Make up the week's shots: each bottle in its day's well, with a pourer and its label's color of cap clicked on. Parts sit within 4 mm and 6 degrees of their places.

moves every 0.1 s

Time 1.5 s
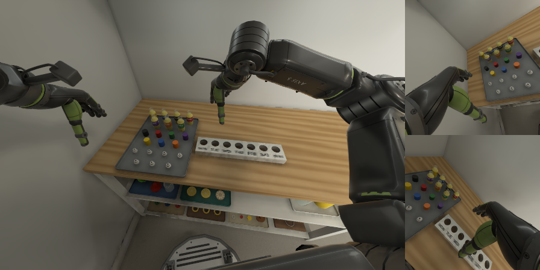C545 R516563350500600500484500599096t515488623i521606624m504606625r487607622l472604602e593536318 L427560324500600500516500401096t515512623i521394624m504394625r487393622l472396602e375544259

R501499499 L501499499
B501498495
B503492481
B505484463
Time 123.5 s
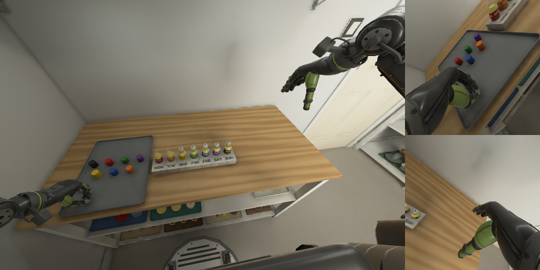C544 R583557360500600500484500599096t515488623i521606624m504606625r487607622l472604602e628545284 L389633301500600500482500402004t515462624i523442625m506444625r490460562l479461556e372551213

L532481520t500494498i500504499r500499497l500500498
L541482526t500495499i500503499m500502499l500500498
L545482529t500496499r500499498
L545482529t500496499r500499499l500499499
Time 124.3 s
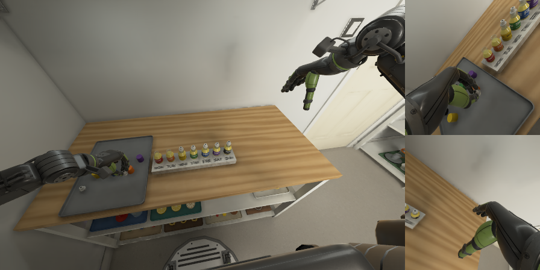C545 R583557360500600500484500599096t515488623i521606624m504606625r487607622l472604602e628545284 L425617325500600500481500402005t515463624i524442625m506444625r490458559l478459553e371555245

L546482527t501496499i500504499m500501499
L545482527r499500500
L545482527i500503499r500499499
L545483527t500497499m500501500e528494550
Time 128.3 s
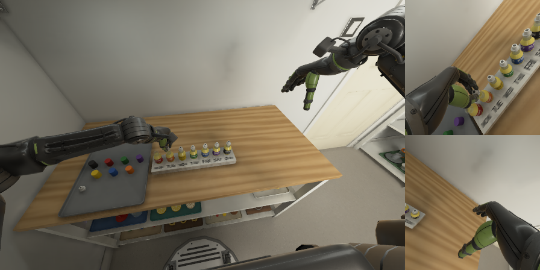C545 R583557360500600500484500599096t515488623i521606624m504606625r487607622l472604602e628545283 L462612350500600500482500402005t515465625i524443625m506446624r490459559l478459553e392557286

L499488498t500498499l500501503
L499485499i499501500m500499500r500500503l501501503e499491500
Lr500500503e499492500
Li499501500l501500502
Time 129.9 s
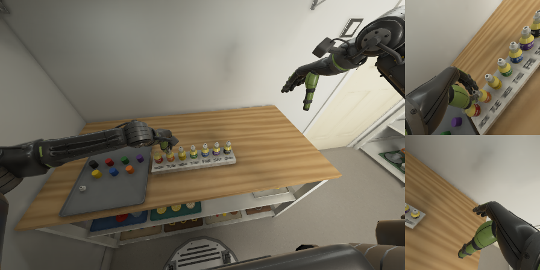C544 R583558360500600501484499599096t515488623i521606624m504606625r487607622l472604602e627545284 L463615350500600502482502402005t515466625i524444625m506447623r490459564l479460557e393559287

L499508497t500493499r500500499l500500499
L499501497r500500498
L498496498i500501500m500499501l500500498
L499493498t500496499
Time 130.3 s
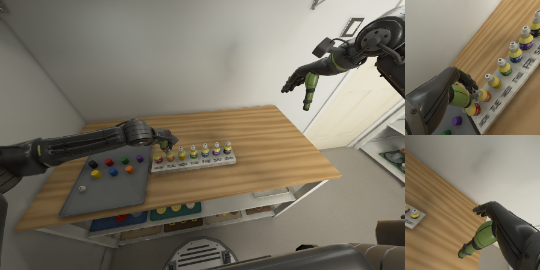C545 R583558360500600500484500599096t515488623i521606624m504606625r487607622l472604602e628545283 L463614349500600500482500402005t515464625i524442626m506446625r490459562l478460556e393558286

L499492498i500501499l501500500
Lt500498499r500500501
Ll501500501
Ll500500501
Lr500500501l500500501
Ll500500501
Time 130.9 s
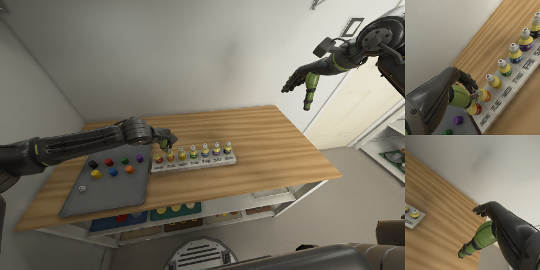C545 R583558360500600500484500599096t515488623i521606624m504606625r487607622l472604602e628545283 L463613349500600500482500402006t515465625i524442625m506445625r491459563l479460557e392557286

L500502499i500501500m500500501r500500501l500500501
L500503499t500499500m500500501
L499503499t500501500i500501500m500500499r500500499l500500499
L499500499t500502500i500498500m500498499r500500499l500500499
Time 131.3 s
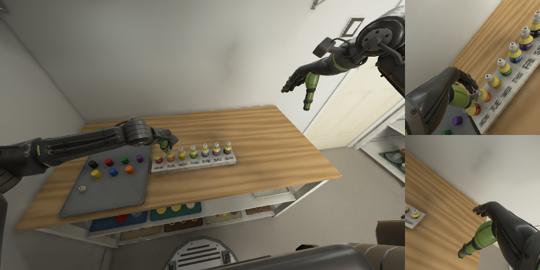C545 R583558360500600500484500599096t515488623i521606624m504606625r487607622l472604602e628545283 L463614349500600500482500402007t515465625i524442626m506445626r491459564l479461558e393558286

L499498499t500504500i500496500m500496499
L495491497t500507500i500491500m500490501r500500501l500500501
L488481495t500506500i500494500r500500502e492487493
L476481490l500500502
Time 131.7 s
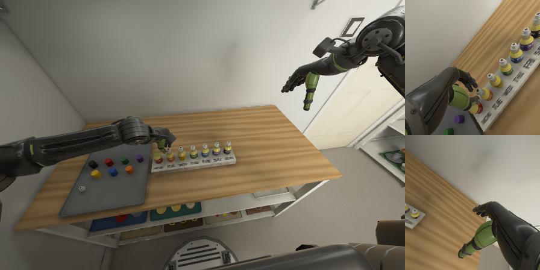C545 R583558360500600500484500599096t515488623i521606624m504606625r487607622l472604602e628545283 L461610348500600500482500402020t515471625i524435625m506437625r491459564l478461558e391555285

L460494483t500501500m500498500r500500502
L449505479
L447510479l501500501
L447511479e475498453
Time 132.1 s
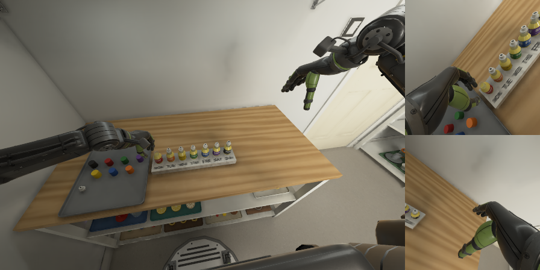C545 R583557360500600500484500599096t515488623i521606624m504606625r487607622l472604602e628545283 L445610341500600500482500402023t515472625i524434625m506435625r491460566l478461559e379555268

L448511479
L449509479
L448510479
L447511479
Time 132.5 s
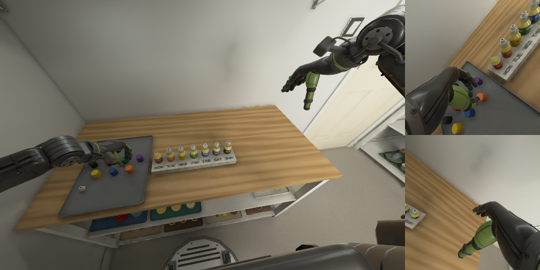C545 R583557360500600500484500599096t515488623i521606624m504606625r487607622l472604602e628545284 L420615331500600500482500402023t515472625i524434625m506435625r491459566l479461559e371554247

L448511479
L447510479
L448510479499500501500
L448510479
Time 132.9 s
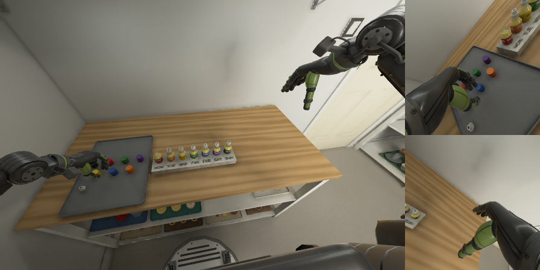C544 R583557360500600500484500599096t515488623i521606624m504606625r487607622l472604602e628545284 L397620323500600500482500402023t515472625i524434625m506435625r491459566l479461559e369553230

L450510479
L456508481
L466506485
L479504491
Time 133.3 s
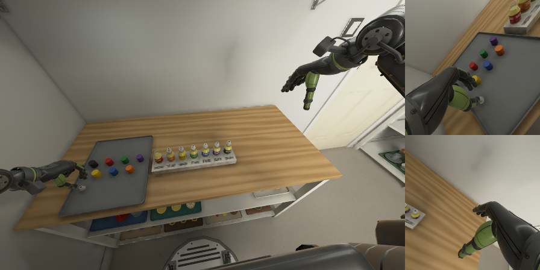C544 R583557360500600500484500599096t515488623i521606624m504606625r487607622l472604602e628545284 L379624315500600500482500402023t515472625i524434625m506435625r491459566l479461559e370552221

L491502496
hold
hold
hold
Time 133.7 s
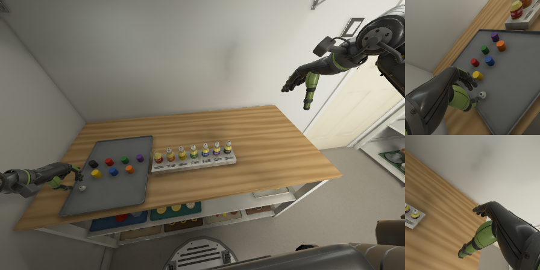C544 R583557360500600500484500599096t515488623i521606624m504606625r487607622l472604602e628545284 L376625314500600500482500402023t515472625i524434625m506435625r491459566l479461559e370552220

hold
hold
L502499500
hold
hold
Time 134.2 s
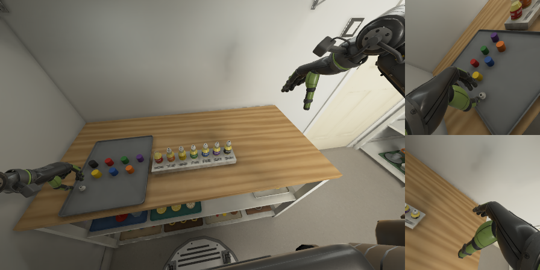C544 R583557360500600500484500599096t515488623i521606624m504606625r487607622l472604602e628545284 L377625314500600500482500402023t515472625i524434625m506435625r491459566l479461559e370552220

hold
L500506498
L500513498
L500515498
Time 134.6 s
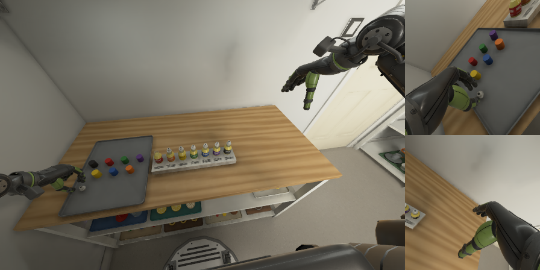C544 R583557360500600500484500599096t515488623i521606624m504606625r487607622l472604602e628545284 L377628314500600500482500402023t515472625i524434625m506435625r491459566l479461559e370552221

L500513499t500493500i499505500m500505500
L500511499
L500509499i500506500m500505500
L500505499i500502500m500501500
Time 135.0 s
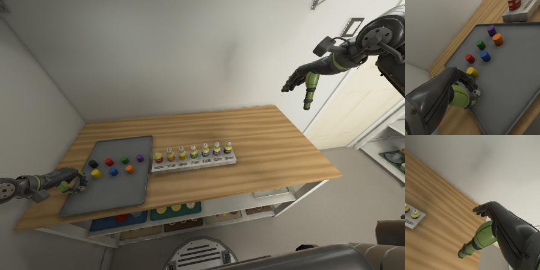C544 R583557360500600500484500599096t515488623i521606624m504606625r487607622l472604602e628545284 L376633313500600500482500402011t515466625i524440626m506440625r491459566l479461559e370553223

Lt500494498i500503499m500503499l500500499
Lt500498500i500503500m500503500l500501500
Lt500495498i500503499m500503499
Lt501491497i499505498m500504498r499500497l500500498
